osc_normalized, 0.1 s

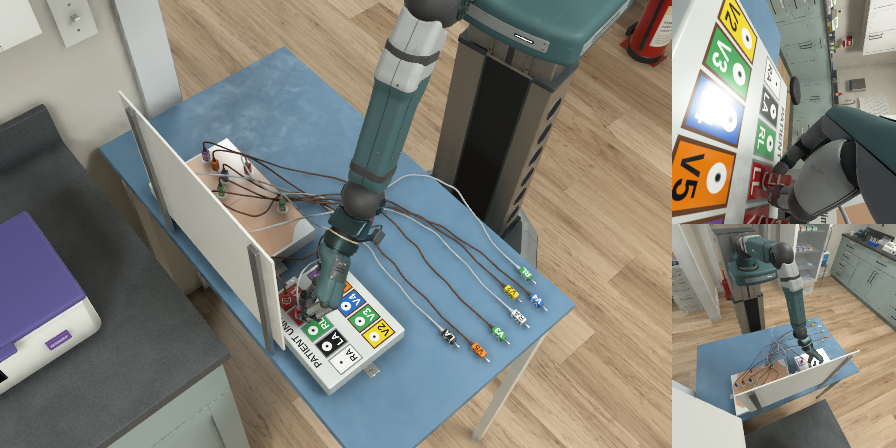R 747 80 53, 47 -38 -79, 72 69 9, 2, tips 10 35 123, 16 60 125, 7 45 63. Base. Camera 1148 493 1199, -42 -36 -83, -66 76 1

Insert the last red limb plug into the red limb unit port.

[0.000, 0.000, 0.000, 0.000, 0.000, 0.000, 0.86, 0.000, 0.000, 0.000, 0.000, 0.000, 0.000, 0.000, 0.000, 0.000, 0.000, 0.000, 0.000]
